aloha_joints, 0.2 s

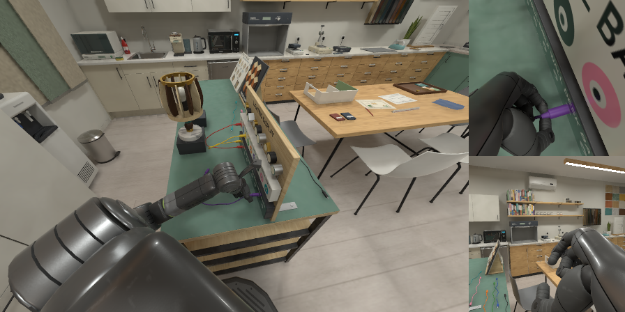R joints 23 46 37 117 98 -75 22, 383 -332 453, 38 79 -49, 78 1 62, 15, tips 17 25 107, 17 68 108, 6 43 75, -10 40 66, -22 39 60. L joints 8 35 -21 128 27 -94 97, 372 183 48, 6 -57 -82, -63 -66 41, 0, tips 16 -43 106, 19 -50 108, 7 -45 63, -10 -43 56, -22 -42 51. Torso joints 373. Base. Head 35 44. Camera 58 47 609, 59 41 -69, 57 -82 0
[0.131, 0.613, -0.367, 2.241, 0.464, -1.638, 1.690, 0.00, 0.016, -0.043, 0.106, 0.019, -0.050, 0.108, 0.007, -0.045, 0.063, -0.010, -0.043, 0.056, -0.022, -0.042, 0.051, 0.407, 0.806, 0.640, 2.048, 1.711, -1.313, 0.380, 0.16, 0.017, 0.025, 0.107, 0.017, 0.068, 0.108, 0.006, 0.043, 0.075, -0.010, 0.040, 0.066, -0.022, 0.039, 0.060, 0.373, 0.000, 0.000, 0.000, 0.608, 0.761]

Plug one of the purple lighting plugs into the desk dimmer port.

[0.101, 0.636, -0.348, 2.255, 0.476, -1.623, 1.682, 0.00, 0.022, -0.067, 0.086, 0.025, -0.026, 0.085, 0.007, -0.045, 0.062, -0.011, -0.044, 0.055, -0.022, -0.042, 0.051, 0.407, 0.805, 0.640, 2.049, 1.711, -1.313, 0.381, 0.16, 0.017, 0.025, 0.107, 0.017, 0.069, 0.108, 0.006, 0.044, 0.075, -0.010, 0.040, 0.067, -0.021, 0.039, 0.059, 0.373, 0.000, 0.000, -0.001, 0.607, 0.759]
